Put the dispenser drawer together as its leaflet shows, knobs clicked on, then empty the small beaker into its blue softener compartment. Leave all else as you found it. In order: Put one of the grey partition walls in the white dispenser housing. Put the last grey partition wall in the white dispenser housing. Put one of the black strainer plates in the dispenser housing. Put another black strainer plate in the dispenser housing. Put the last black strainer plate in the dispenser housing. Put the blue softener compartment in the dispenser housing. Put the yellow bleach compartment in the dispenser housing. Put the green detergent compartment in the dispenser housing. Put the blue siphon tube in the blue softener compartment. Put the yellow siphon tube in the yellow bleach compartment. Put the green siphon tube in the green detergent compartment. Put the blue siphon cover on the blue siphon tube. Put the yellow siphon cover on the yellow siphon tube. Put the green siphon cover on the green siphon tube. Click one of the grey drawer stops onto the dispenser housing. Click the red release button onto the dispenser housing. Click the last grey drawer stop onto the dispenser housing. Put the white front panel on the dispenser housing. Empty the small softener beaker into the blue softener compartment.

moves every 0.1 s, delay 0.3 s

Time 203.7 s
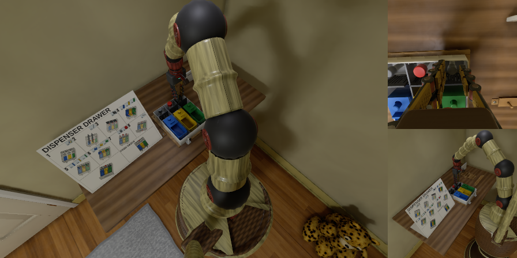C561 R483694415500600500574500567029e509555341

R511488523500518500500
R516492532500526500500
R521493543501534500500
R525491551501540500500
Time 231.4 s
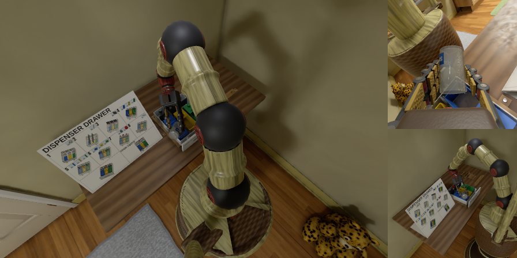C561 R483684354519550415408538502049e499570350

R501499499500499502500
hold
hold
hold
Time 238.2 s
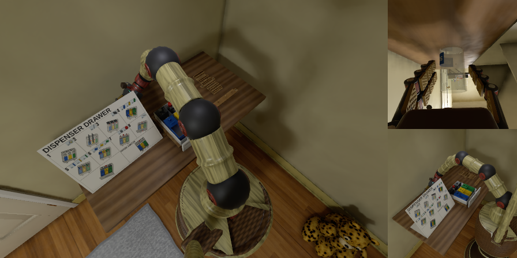C561 R398702387436550441568500427068e482596362

R505491504
R509483507500500500522
R512475509
R513466510
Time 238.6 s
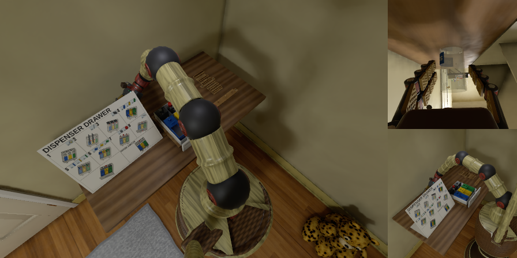C561 R399702388436550441568500427068e482596362

R511458509
R508457506
R506462504500500500500
R504471502
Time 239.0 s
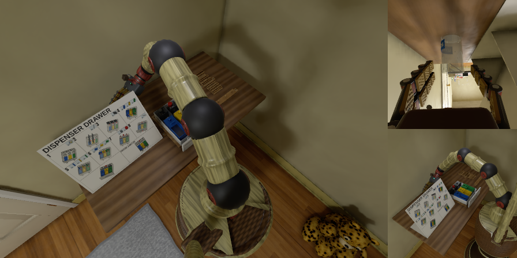C561 R403691392436550441568500426081e486590362

R503479502
R502488500
R501494500
hold
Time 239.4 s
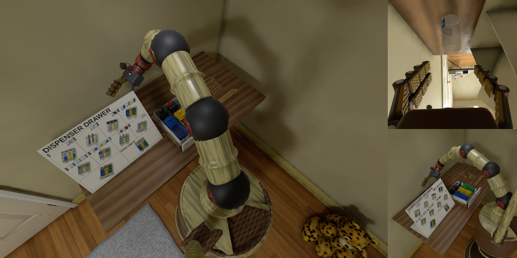C561 R405676394436550442567500426090e489581359

hold
hold
hold
hold
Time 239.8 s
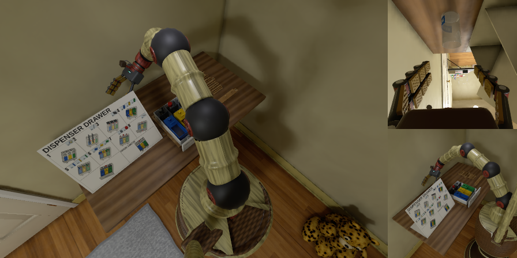C561 R405675394436550441568500426090e490579358

R500497498
hold
hold
hold
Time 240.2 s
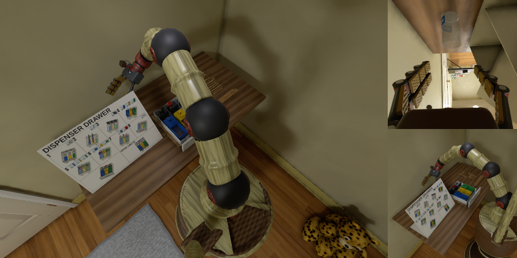C561 R405675394436550441568500426090e490579358

hold
hold
hold
hold
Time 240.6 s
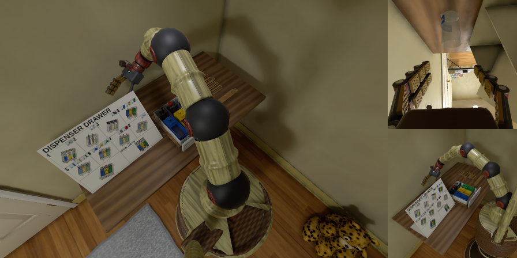C561 R405674394436550441568500426090e490579358

hold
hold
hold
hold
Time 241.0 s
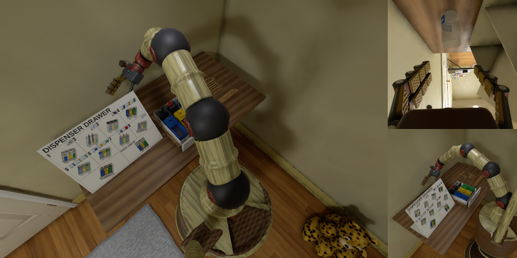C561 R405674394436550441568500426090e490579358

hold
hold
hold
hold
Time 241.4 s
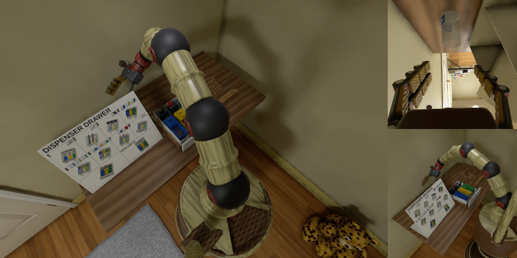C561 R405674394436550441568500426090e490579358

hold
hold
hold
hold
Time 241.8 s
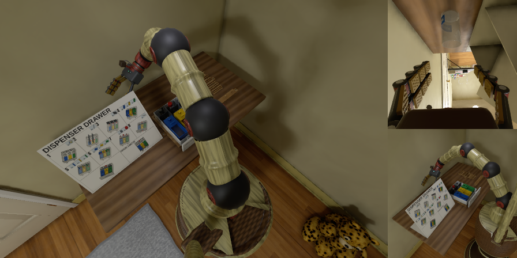C561 R405674394436550441568500426090e490579358

done
